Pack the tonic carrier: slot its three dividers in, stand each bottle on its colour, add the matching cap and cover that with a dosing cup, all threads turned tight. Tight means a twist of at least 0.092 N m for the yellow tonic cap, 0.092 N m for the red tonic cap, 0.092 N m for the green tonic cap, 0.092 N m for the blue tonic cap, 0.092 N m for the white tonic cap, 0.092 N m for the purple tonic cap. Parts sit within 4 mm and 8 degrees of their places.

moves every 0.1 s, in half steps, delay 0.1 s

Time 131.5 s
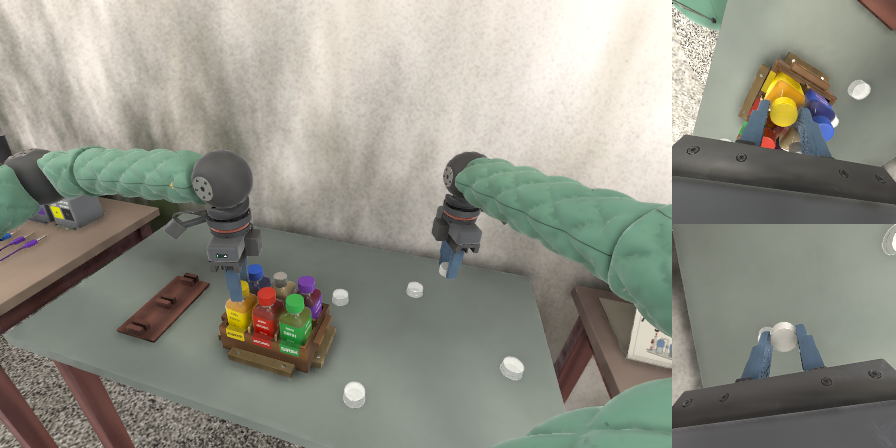C530 R563613396500600500516500401030e572538271 L460605370500600500498500600036e345571417

R463480490500462500500 L496498498500398500500
R463482490500464500500 L496498498500396500500
R463484490498464500500 L498498500500396500500
R463482490500464500500 L498496500500394500500
R463482490500464500500e501508510 L498496498500396500500e500476496
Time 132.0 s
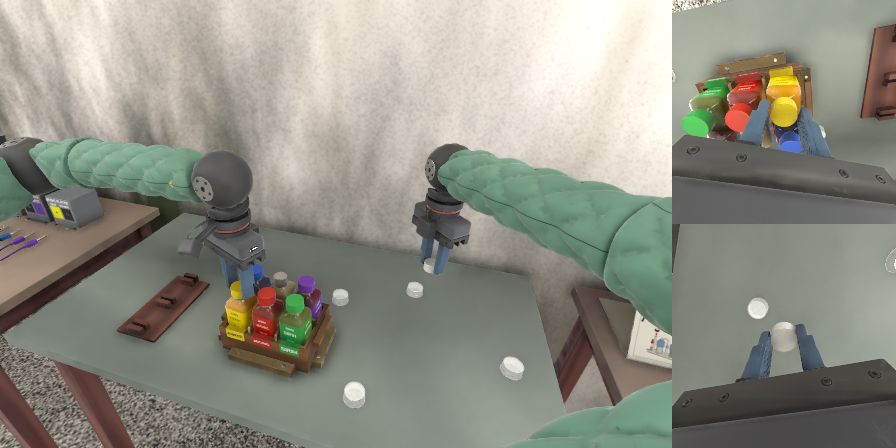C530 R553609394500600499549499413030e572536270 L460605370500600500417500556036e344564416

R465482490500464500500 L498496498500396500500
R463482490500464500500 L498496498500394500500
R463482492500464502500 L498496498500394498500
R461482491500462500500 L498498498500394500500e499472494
R463482490500464500500 L498498498500404500489
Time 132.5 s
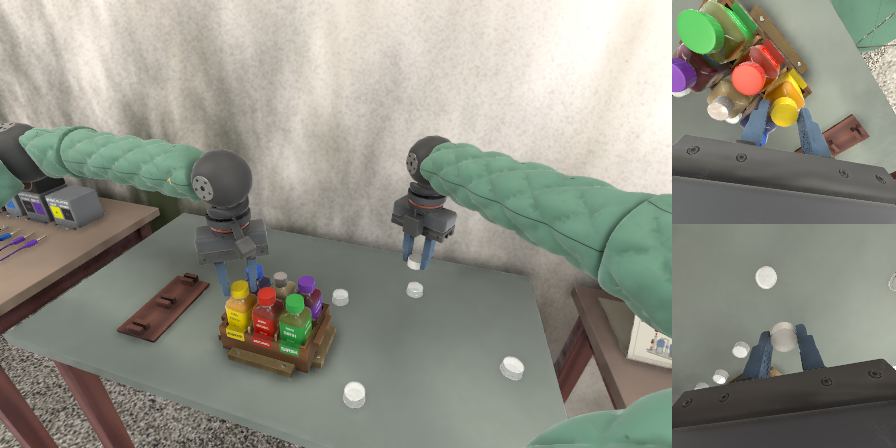C530 R544605392500600500575500434030e572536269 L460605370500600500407500463036e343557415

R463480490500464500500 L498496498502438500500
R463482490500462500500
R465482492500464500500
R463482490500464500500
R463482490500462500500
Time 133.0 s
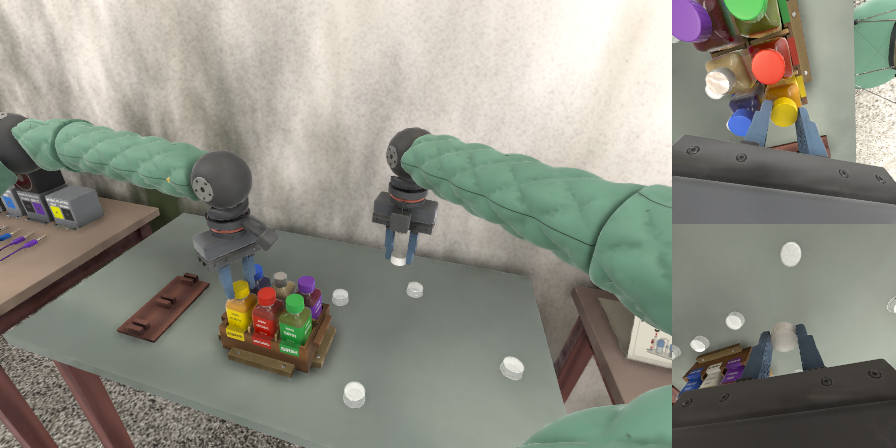C530 R535601390500600500593500464030e572535269 L460605370500600500427500432030e342552414

R463482490500464500500 L498496498500500500500
R463482490500464500500
R467482492500468500500
R477488495500478500500
Re502508514
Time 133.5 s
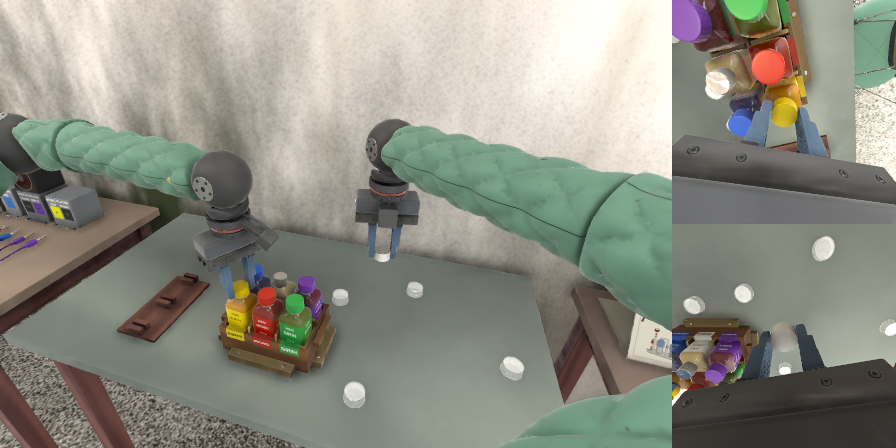C530 R526597388500600500600500495030e571534270 L460605370500600500427500432030e342552414

hold
hold
R498496498
hold
L498498498500524500500
L498498498500568500500
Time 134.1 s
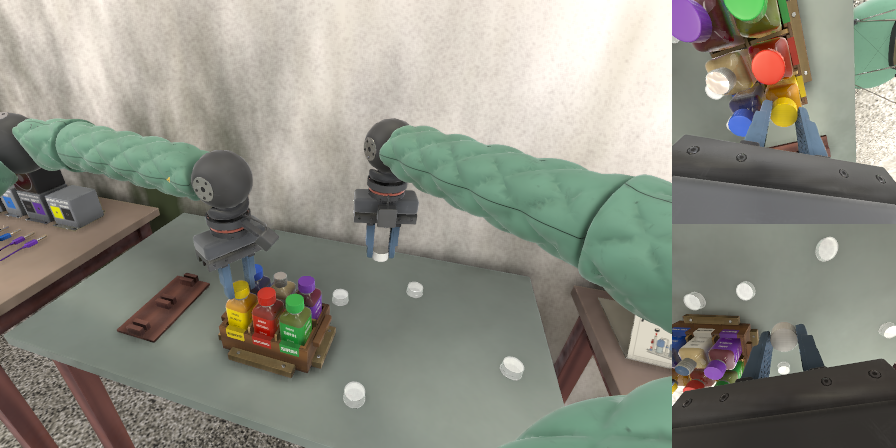C530 R525597388500600500600500497030e571534270 L460605370500600500427500432030e342552414

L498498498500600500500
L498498500500610500500
L498498500500612500500e507538507
L498498498500612500500
L498498498500604500500
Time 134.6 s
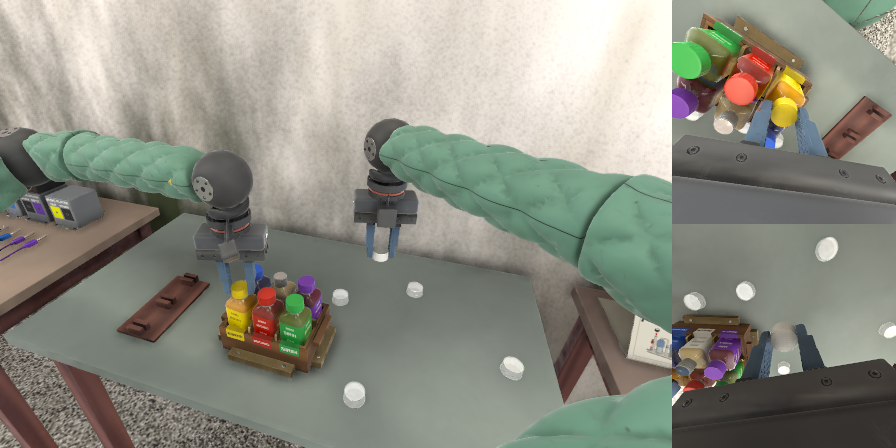C530 R526597388500600500600500497030e571534270 L460605370500600500400500509030e343560415

L498498498500586500500
L498498498500572498500e502524504
L498498498502556498500
L498498498502548500500
L498498500500544500500
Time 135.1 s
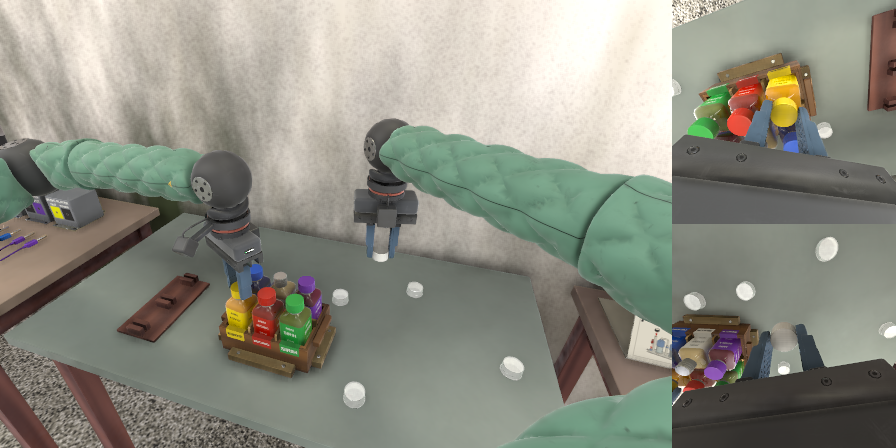C530 R525597388500600500600500497030e571534270 L460606370500600500434500575030e344565416

L498498500500536500500
L498498498500524500500
L498498498500500500500
hold
hold
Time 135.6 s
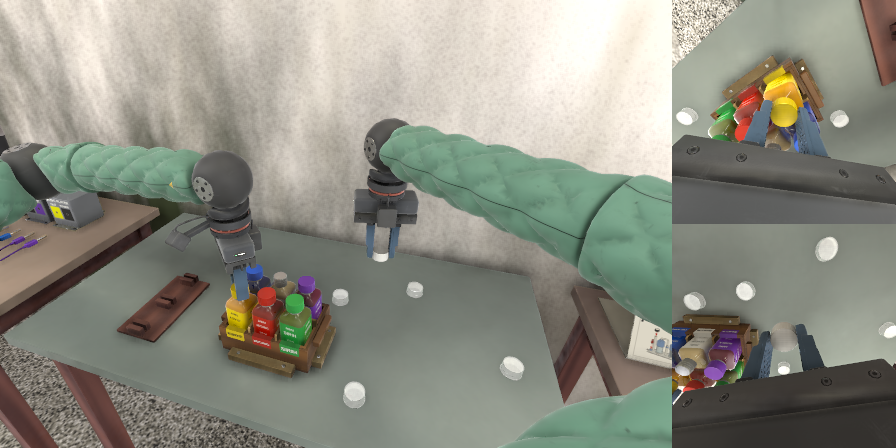C530 R526597388500600500600500497030e571534270 L460606370500600500453500588031e345567416

hold
hold
L498498498500498500510
L498498498500498500508
hold
hold
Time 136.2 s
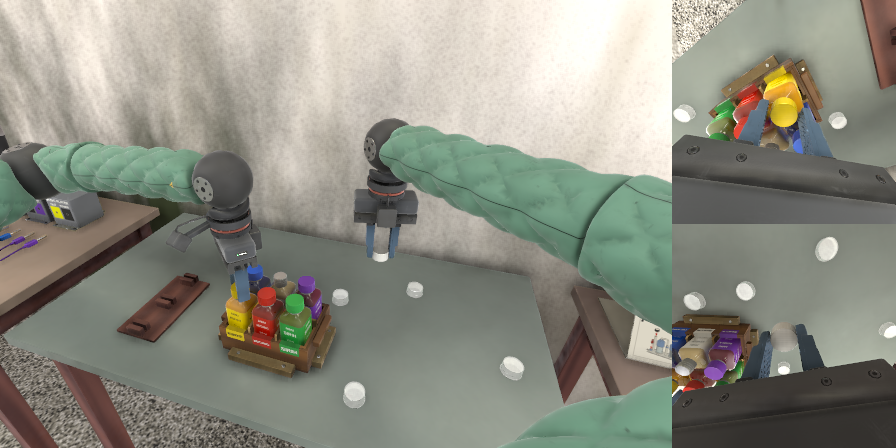C530 R526597388500600500600500497030e571534270 L460606370500600500452500588039e345567416

L498496498
L496482498
L496462500502500500511
L493444509502490498500
L485436524500476498500
L470448548500452500500
